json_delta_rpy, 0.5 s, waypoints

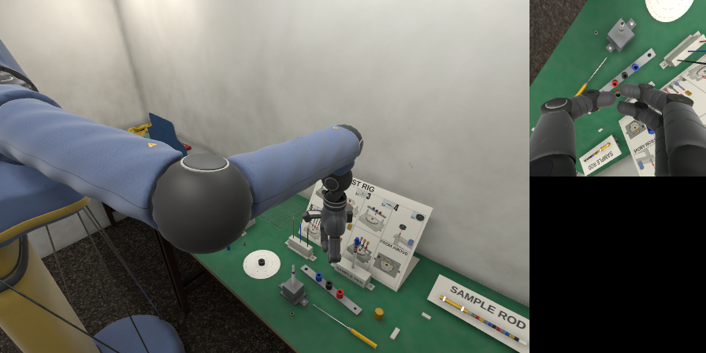R 682 -642 997, 0 -1 -100, 64 76 -1, 2, tips 0 -14 158, 15 12 160, -15 10 159. Base. Camera 183 -1046 1653, 48 70 -52, 80 -59 -5

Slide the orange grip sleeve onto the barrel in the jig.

{"arm": {"position": {"x": -69.3, "y": 61.2, "z": 4.7}, "rotation": {"roll": 0.8, "pitch": 0.5, "yaw": 38.5}, "thumb": {"thumb_x": 0.0, "thumb_y": 0.0, "thumb_z": -0.1}, "index": {"index_x": 0.0, "index_y": -1.4, "index_z": -0.7}, "middle": {"middle_x": 0.0, "middle_y": -0.1, "middle_z": 0.1}}, "base": {"forward": 0.1, "left": -0.4, "turn_left": 0.0}}
